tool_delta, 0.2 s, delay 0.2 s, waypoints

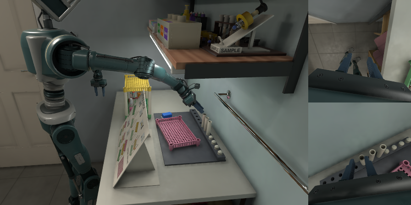R 276 532 1001, 70 70 -13, -17 -1 -99, 30. L -414 608 1387, 0 100 0, 99 0 -16, 46. Base. Camera 670, 0 44 90, 100 0 0

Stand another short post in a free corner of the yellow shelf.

R503507502502502500500 L500500500 B500500500
